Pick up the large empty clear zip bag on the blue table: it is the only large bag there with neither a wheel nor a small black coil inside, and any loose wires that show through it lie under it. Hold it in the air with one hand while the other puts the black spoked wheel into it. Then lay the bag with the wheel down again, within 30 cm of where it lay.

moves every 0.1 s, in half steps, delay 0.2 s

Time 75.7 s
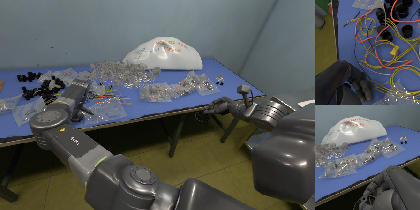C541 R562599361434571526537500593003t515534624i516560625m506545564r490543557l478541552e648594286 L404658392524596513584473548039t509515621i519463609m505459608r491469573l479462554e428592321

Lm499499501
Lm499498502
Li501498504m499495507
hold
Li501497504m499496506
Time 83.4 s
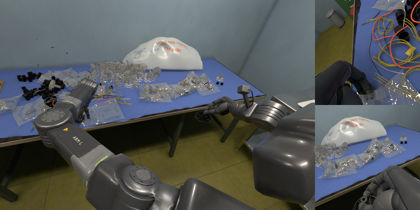C541 R562599361434571526537500593003t515534624i516559625m506545564r490543557l478541552e648594286 L407656388510599508577487563013t515485624i520459616m505455616r491469573l479462554e430593322

Lt500496501i500501499m500503498
hold
Lt500495501i500501499m500502498
Lt500493500i500501499
Lt501492500m500500499
Lt501491500i499501499m500501499
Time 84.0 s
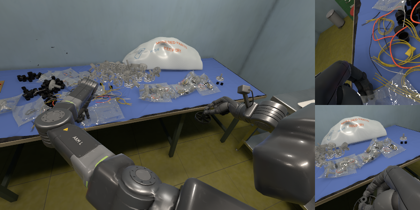C541 R562599361434571526537500593003t515534624i516559625m506545564r490543557l478541552e648594286 L407656388510599509577487563009t515483626i521460615m505458614r491469573l479462554e430593322

L499500496t501491500i499501499m500501499
Lt501490499
Lt501489499i500501499m500500499
Lt501489499
hold
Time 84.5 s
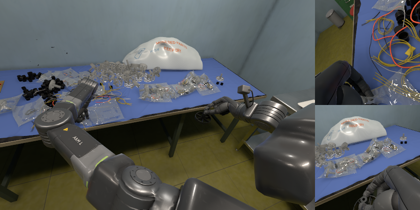C541 R562599361434571526537500593003t515534624i516559625m506545564r490543557l478541552e648594286 L407656388510599509577486563003t515478626i520461613m505459612r491469573l479462554e429593322

Rt501508498i501494498 Lt501491499i500500499
hold
hold
Li500501499
hold
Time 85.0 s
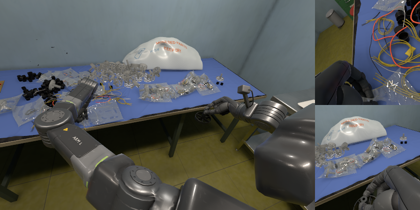C541 R562599361434571526537500593003t515534624i516560625m506545564r490543557l478541552e648594286 L407656388510599509577486563000t516473626i520461612m505459612r491469573l479462554e429593322

L499500496
L499496496
hold
hold
hold
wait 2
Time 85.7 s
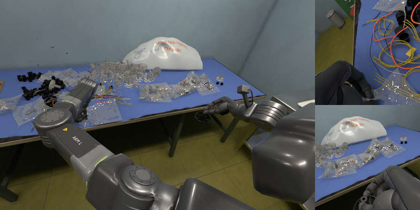C541 R562599361434571526537500593003t515534624i516560625m506545564r490543557l478541552e648594286 L407656388510599508577487563000t516471626i520461612m505458612r491469573l479462554e429593322

hold
Lt501494499i500500501
Lt502487497
hold
Lt502487497i500500501
hold
hold
Lt502487497
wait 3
L500494498
L500490498
L502486498
L502484498
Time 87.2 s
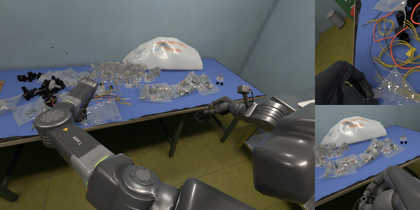C541 R562599361434571526537500593003t515534624i516560625m506545564r490543557l478541552e648594286 L407655388510599508577487563000t516469626i520459615m505458612r491469573l479462554e429592322

L502480498
L502480498
L502482498
L502486498
hold
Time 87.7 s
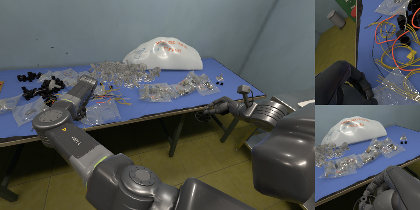C541 R562599361434571526537500593003t515534624i516560625m506545564r490543557l478541552e648594286 L407651388510599508577487563000t516469626i520459615m505458612r491469573l479462554e429592322

L499494496
hold
hold
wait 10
L506490501500504500500
L513480504500508500500
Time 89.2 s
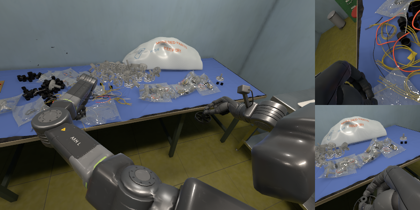C541 R562599361434571526537500593003t515534624i516560625m506545564r490543557l478541552e648594286 L407651388510599508577487563000t516469626i520459615m505458612r491469573l479462554e429591322

L522464511502516498500
L529448516503524495500
L535434519503532495500
L544424522501538496500
L550416525502542498500t501487497e505490509
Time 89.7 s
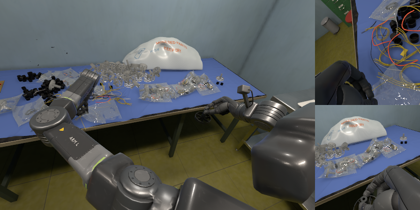C541 R562599361434571526537500593003t515534624i516560625m506545564r490543557l478541552e648594286 L412642392513599508585485550000t516468626i520459615m505458612r491469573l479462554e428590321

L554414526502542500500e511490517
L554414526500542502500e515490520
L556412526500544502500
L556416524500544502500e517484522
L554418520500542502500e517474522
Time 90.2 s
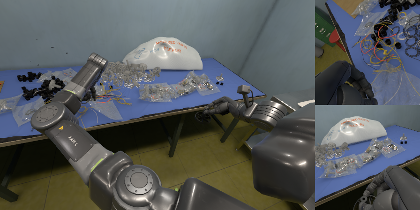C541 R562599361434571526537500593003t515534624i516560625m506545564r490543557l478541552e648594286 L425621399515599503597485516000t516468626i520458615m505458612r491469573l479462554e431587325

L551418519501544504500t502487497e515468518
L547420517501546504500e514470516
L543422516501548504500e514476512
L538426513503550506500
L531434508503546506500
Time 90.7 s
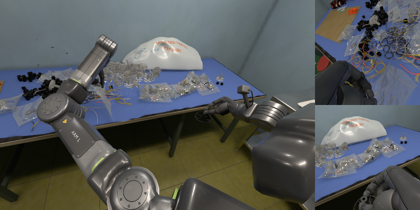C541 R562599361434571526537500593003t515534624i516560625m506545564r490543557l478541552e648594286 L437602404512599497597487478000t516467626i520457616m505458612r491469573l479462554e435581329

L525444504503540506500
L519458503501530504500
L514470502500522502500
L508484499
L504492497502504500500
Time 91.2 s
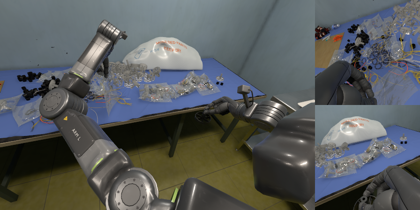C541 R562599361434571526537500593003t515534624i516560625m506545564r490543557l478541552e648594286 L442590406507600495586491449000t516466626i520457616m505458612r491469573l479462554e437578331

hold
hold
hold
hold
hold
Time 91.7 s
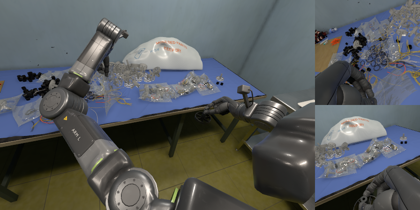C541 R562599361434571526537500593003t515534624i516560625m506545564r490543557l478541552e648594286 L443589406507600496585491448000t516466626i520457616m505458612r491469573l479462554e436578330

hold
Lm500496503
hold
Lm500496503
Lm500496503
Lm500496503
Lm500496503
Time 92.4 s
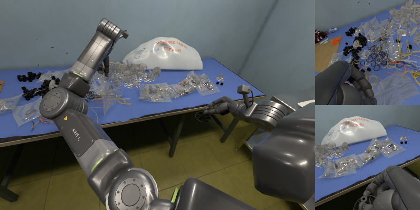C541 R562599361434571526537500593003t515534624i516560625m506545564r490543557l478541552e648594286 L443590406507600496585491448000t516466626i520457616m505454615r491469573l479462554e436578330

Lm500495503
Lm500495503
Lm500495502
Lm499495502
Lm499495502
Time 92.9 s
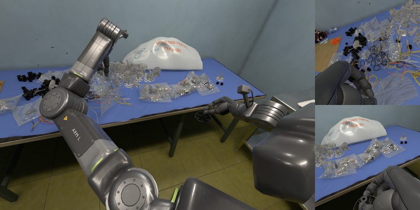C541 R562599361434571526537500593003t515534624i516560625m506545564r490543557l478541552e648594286 L443589406507600496585491448000t516466626i520457616m505446620r491469573l479462554e436578330

Lm500495502
Lm500495502
Lm500495501
Lm500496501
Lm500496501
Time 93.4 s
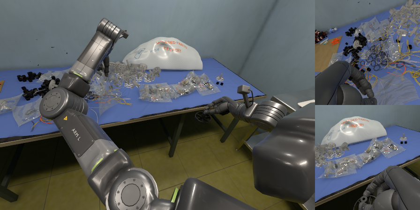C541 R562599361434571526537500593003t515534624i516560625m506545564r490543557l478541552e648594286 L443589406507600496585491448003t516466626i520457616m504439623r491469573l479462554e436578330

Lm500496501
Lm500496501
Lm500496500
Lm500496500
Lm500496500
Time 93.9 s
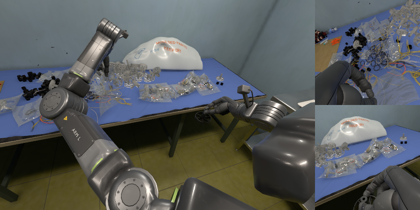C541 R562599361434571526537500593003t515534624i516560625m506545564r490543557l478541552e648594286 L443589406507600496585491448007t516466626i520457616m504432625r491469573l479462554e436578330

Lm500496501
hold
hold
hold
Lm500496500
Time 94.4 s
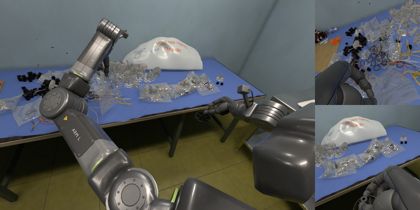C541 R562599361434571526537500593003t515534624i516560625m506545564r490543557l478541552e648594286 L443589406507600496585491448010t516466626i520457616m504426625r491469573l479462554e436578330

hold
hold
Lm500496500
hold
hold
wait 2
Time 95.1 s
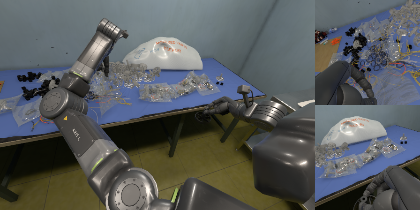C541 R562599361434571526537500593003t515534624i516560625m506545564r490543557l478541552e648594286 L443589406507600496585491448013t516466626i520457616m504420625r491469573l479462554e436578330

hold
hold
Lm500495501
hold
Lm500494500
